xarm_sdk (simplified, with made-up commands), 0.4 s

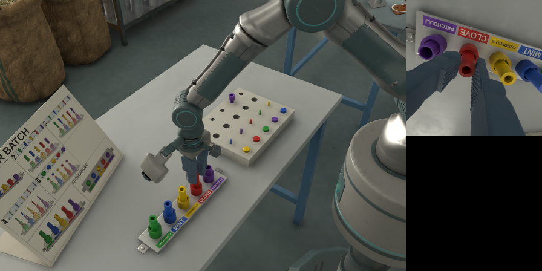R 561 207 82, 0 2 -100, 25 97 2, 20. Base. Camera 220 849 929, 31 -66 -68, -92 -40 -4
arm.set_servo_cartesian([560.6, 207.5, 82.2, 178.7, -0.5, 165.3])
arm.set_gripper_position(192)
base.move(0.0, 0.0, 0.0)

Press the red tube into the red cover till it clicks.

arm.set_servo_cartesian([560.3, 208.0, 78.9, 178.7, -0.5, 165.3])
arm.set_gripper_position(334)
base.move(0.2, 0.1, 0.0)
